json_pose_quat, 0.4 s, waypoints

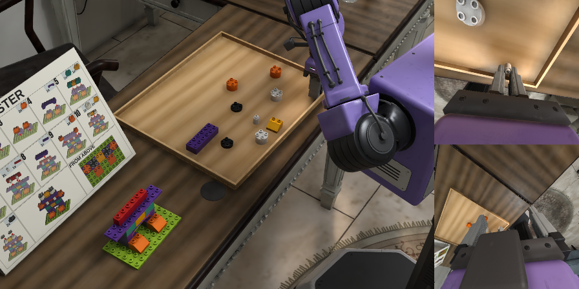R 594 -303 301, 0 0 -100, -52 -85 0, 94. L 405 -74 24, 0 0 -100, 24 -97 0, 14. Camera -311 977 1069, 51 -49 -71, -69 -73 0
{"right": {"position": [0.594, -0.303, 0.301], "rotation": [0.001, 0.962, -0.272, -0.001], "gripper": 0.094}, "left": {"position": [0.405, -0.074, 0.024], "rotation": [0.000, 0.993, 0.122, -0.001], "gripper": 0.014}}

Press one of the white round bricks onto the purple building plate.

{"left": {"position": [0.404, -0.072, 0.040], "rotation": [0.001, 0.993, 0.122, 0.000], "gripper": 0.000}}
